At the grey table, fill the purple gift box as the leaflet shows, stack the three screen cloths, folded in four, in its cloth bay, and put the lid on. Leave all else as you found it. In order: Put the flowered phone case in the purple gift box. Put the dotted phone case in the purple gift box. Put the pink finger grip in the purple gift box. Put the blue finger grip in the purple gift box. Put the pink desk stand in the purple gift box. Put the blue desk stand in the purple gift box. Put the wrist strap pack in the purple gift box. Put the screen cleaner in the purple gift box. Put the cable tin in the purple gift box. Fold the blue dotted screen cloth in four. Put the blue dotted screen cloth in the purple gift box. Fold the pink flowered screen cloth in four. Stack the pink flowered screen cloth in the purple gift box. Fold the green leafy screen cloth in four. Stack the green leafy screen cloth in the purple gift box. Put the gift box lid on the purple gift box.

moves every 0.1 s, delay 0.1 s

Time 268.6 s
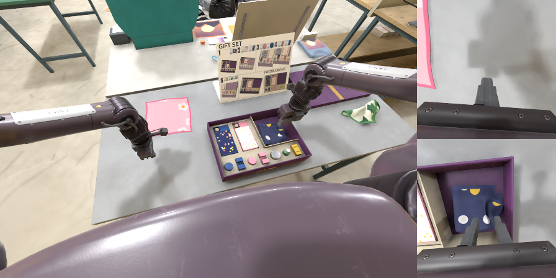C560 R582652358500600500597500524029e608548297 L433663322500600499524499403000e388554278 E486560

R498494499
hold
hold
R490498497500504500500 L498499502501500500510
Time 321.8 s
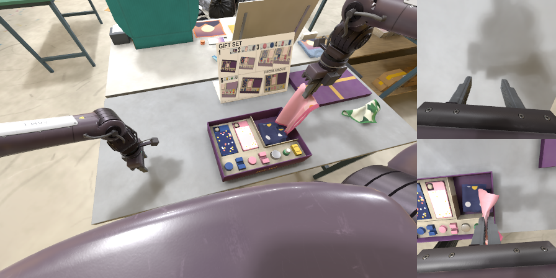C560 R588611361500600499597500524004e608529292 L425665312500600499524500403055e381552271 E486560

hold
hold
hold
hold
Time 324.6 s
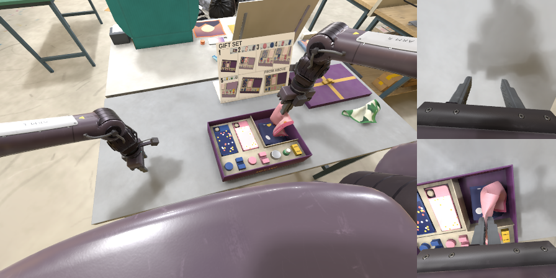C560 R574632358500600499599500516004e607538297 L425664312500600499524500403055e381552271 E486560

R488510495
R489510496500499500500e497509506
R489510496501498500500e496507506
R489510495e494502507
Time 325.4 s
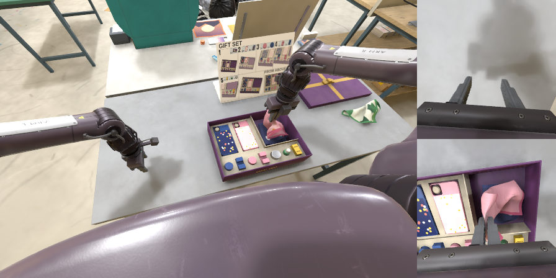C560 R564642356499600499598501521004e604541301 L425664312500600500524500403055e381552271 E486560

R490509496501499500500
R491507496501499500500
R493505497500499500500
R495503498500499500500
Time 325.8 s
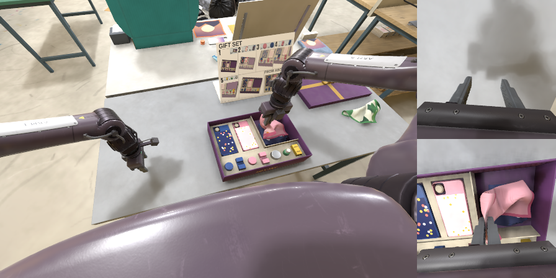C560 R560646354500600500597500523004e603544303 L425665312500600499524500403055e381552271 E486560

R497502498
hold
hold
hold
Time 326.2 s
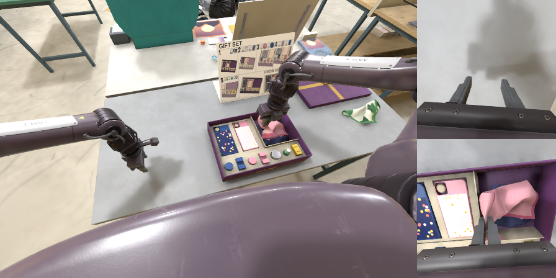C560 R558648354500600500597500524004e602545304 L425664312500600499524500403055e381552271 E486560

hold
R503492500
R507485501
R510480501
R513476502
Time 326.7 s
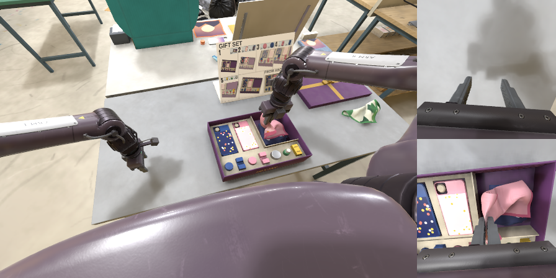C560 R560645354500600500597500524004e603544302 L425665312500600499524500403055e381552271 E486560

R514474502
R513472502
R512471502500501500500
R512471502500503500500
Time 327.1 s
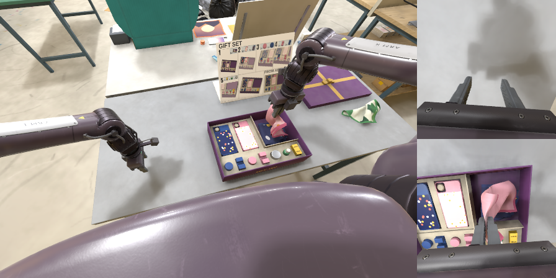C560 R566634356499600500597501524004e606542298 L425664312500600499524500403055e381552271 E486560

R511471502499504499500
R509470501499505499500e499489499
R508470501500505500500e499485498
R508471501500505500500e497482499
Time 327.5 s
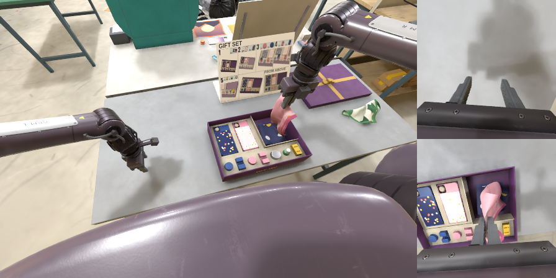C560 R571619357500600499599500517004e608538295 L425664312500600499524500403055e381552271 E486560

R507474500500505500500e496480499
R505478500500507499500e495480499
R503483500500511499500e494483501
R502487500500515500500e495487501
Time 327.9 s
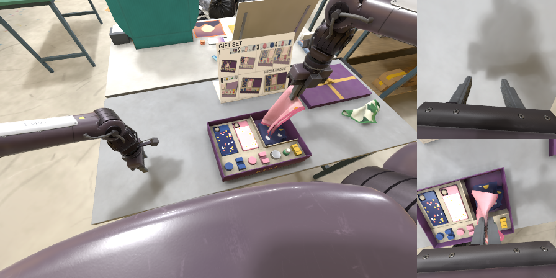C560 R574609358500600500600500507004e608531293 L425664312500600499524500403055e381552271 E486560

R501492499500518500500e496492502
R499495498500518500500e496495503
R499496498500518500500e497496502
R499496498500518500500e496495503
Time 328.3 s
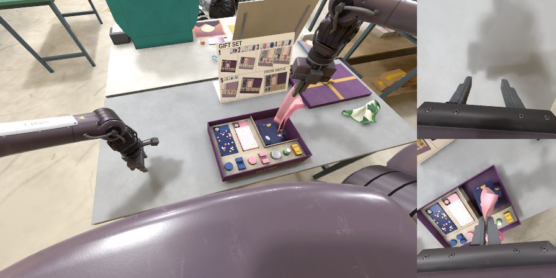C560 R575606358500600499599500484004e607527293 L425665312500600499524500403055e381552271 E486560

R498497498500518499500
R498496498500518499500
R498496498500518500500
R499497498500518500500e497496502
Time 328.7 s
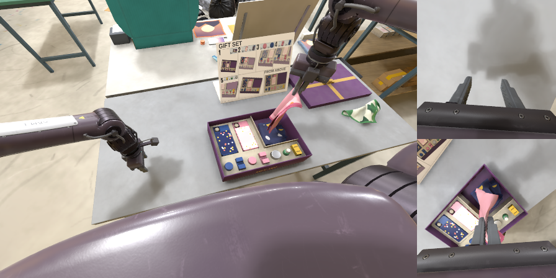C560 R574605358500600499589500454004e607526293 L425665312500600499524500403055e381552271 E486560

R499497498500518500500
R498496499500517500500
R498497498499517501500e496496503
R498498498498517502500
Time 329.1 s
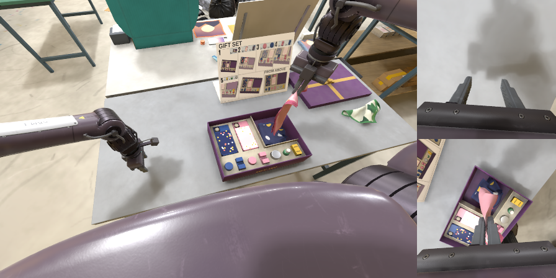C560 R574604358499600499574500432004e606526293 L425664312500600499524500403055e381552271 E486560

R498498498497517503500
R498499497496517504500e496498505
R498499497495517505500
R498499498495516505500
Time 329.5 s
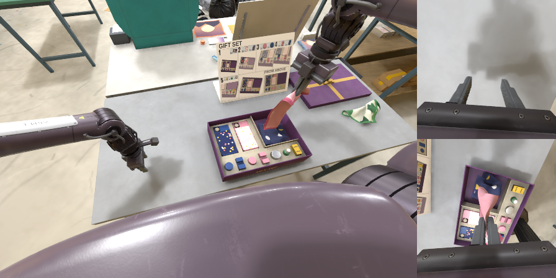C560 R573604358493600494553499415004e606525293 L425665312500600499524500403055e381552271 E486560

R497499498495516505500
R497499497495517505500e498501503
R498499497496517505500
R498499498496516505500
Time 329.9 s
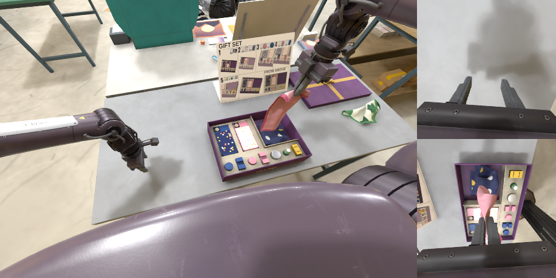C560 R573604357483598489530495405004e606526294 L425665312500600499524500403055e381552271 E486560

R497498498495516505500
R497499498495515505500
R498499498497509503500
hold
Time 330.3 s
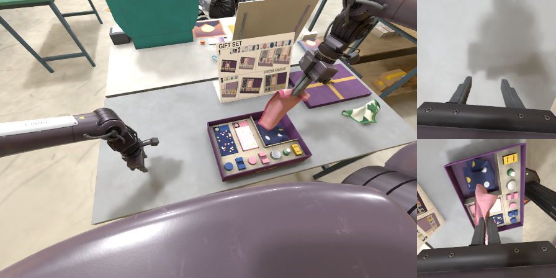C560 R572604357474596488509490401004e607529293 L425665312500600499524500403055e381552271 E486560

R499499498
hold
R499499499500501500500
R499499499499506501500
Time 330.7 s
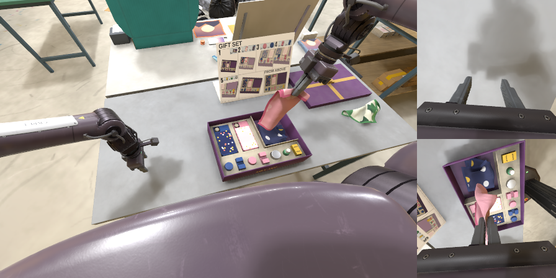C560 R572604357473596488508489401004e607529293 L425665312500600499524500403055e381552271 E486560

R498499498497513503500
R497499498495516505500
R497499498495517506500
R497499499495516505500e501502499
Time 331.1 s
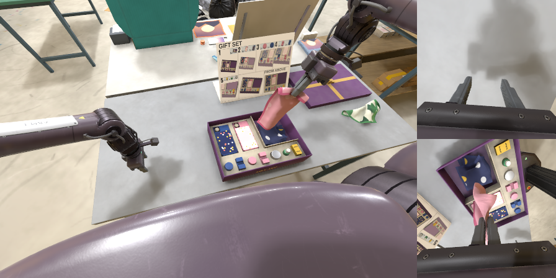C560 R571604357466593488490484402004e608531292 L425665312500600499524500403055e381552271 E486560

R497499498493515505500
R497498497491514504500
R496500497489513504500
R496500497488512505500
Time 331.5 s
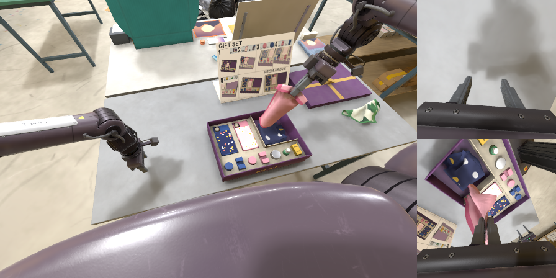C560 R570604357457589486469471409004e609532292 L425664312500600500524500403055e381551271 E486560

R496500497488513505500
R496500497489513505500
R497500497489512505500
R497499497488512505500
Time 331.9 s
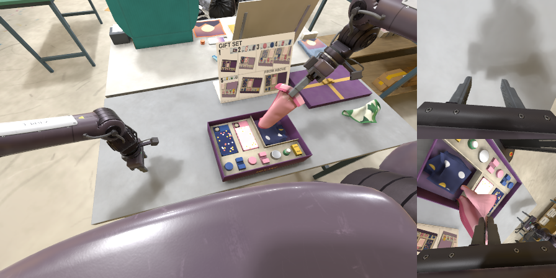C560 R569604356446582480456453424004e607533295 L425664312500600499524500403055e381551271 E486560

R496499497488512505500
R495500497488512505500
R495500497488513505500
R496500498488513505500e495500506
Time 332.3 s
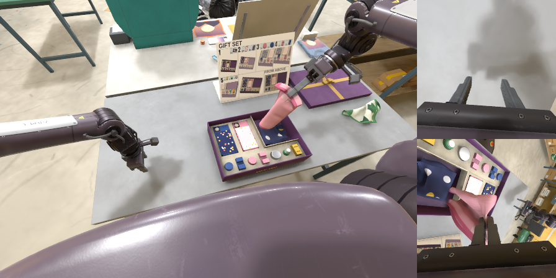C560 R567605356436573476448436443004e604533298 L425664312500600499524500403055e381551271 E486560

R497499498488512505500e496498505
R496499498489512505500
R496500498488512505500
R496500498488513505500e502508499
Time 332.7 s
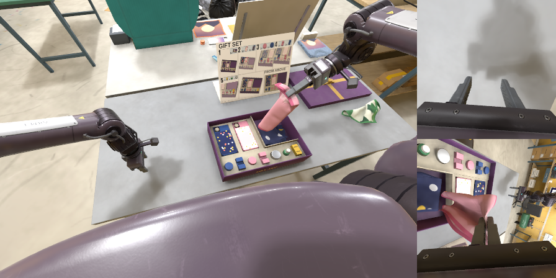C560 R566605356426564477445424466004e604534299 L425665312500600499524500403055e381552271 E486560

R495500498489512505500e505509496
R495501497491508509500e501508501
R495501497493504513500e495505507
R494501498495502516500
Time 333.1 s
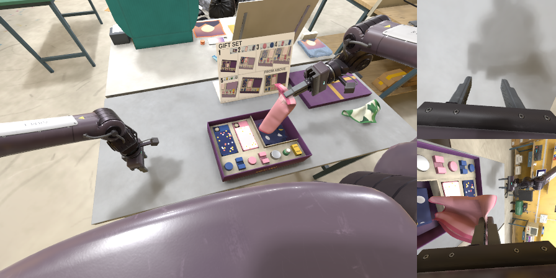C560 R564606356416551479451414487004e606538298 L425664312500600500524500403055e381552271 E486560

R493503498496501517500
R494503497496500516500
R496501497497500514500e497515506
R497501497497501511500e501516501
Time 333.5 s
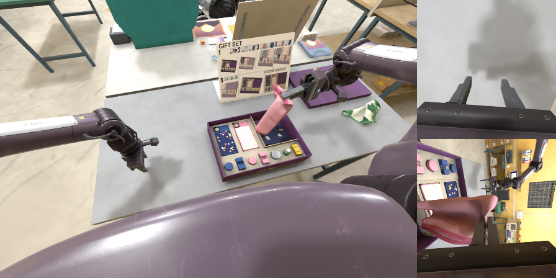C560 R562607355407530477471405493004e603542301 L425665312500600499524500403055e381552271 E486560

R498500497498501508500
R498499498499500505500
hold
hold
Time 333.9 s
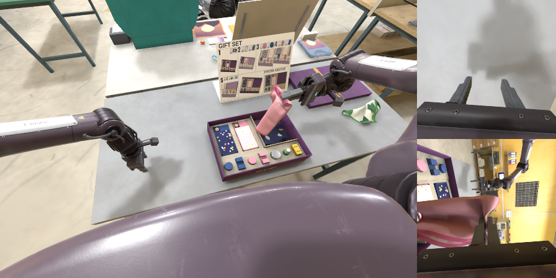C560 R561608355404517476484401497004e604547302 L425664312500600500524500403055e381551271 E486560

hold
hold
hold
hold
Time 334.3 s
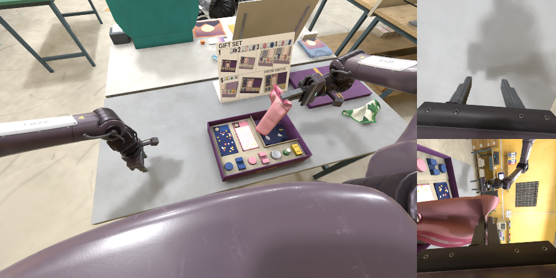C560 R561608355404517476484401497004e604547302 L425664312500600499524500403055e381551271 E486560

hold
hold
hold
hold
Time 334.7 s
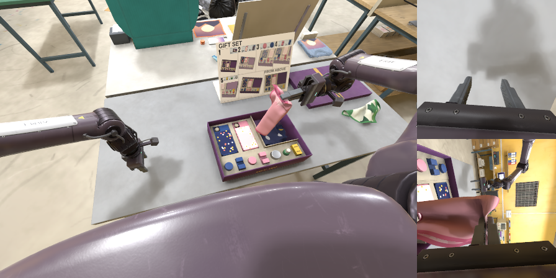C560 R561608355404517476484401497004e604547302 L425664312500600499524500403055e381551271 E486560

hold
hold
hold
hold
